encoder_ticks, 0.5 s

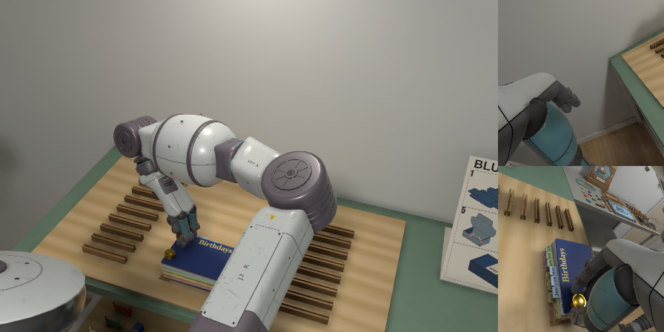R joints 147 21 -108 92 121 -115 -161, 675 -62 87, 0 0 -100, -65 -76 0, 19, tips 22 37 153, 34 75 155, 9 77 154. L joints 86 73 -9 113 77 -100 25, 631 493 243, 0 0 -100, -100 0 0, 119, tips 21 13 152, 30 -130 154, 6 -130 154. Torso joints 280. Base. Camera -190 -407 985, 78 16 -61, 21 -98 1
3718,2283,820,3100,3422,743,222,19,22,37,153,34,75,155,9,77,154,3027,2881,1945,3336,2919,907,2334,119,21,13,152,30,-130,154,6,-130,154,280,0,0,2048

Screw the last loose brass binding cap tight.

3722,2360,782,3045,3671,959,741,0,24,62,146,32,65,151,9,65,149,3025,2883,1946,3336,2920,908,2334,119,21,13,152,30,-130,154,6,-130,154,280,0,0,2048
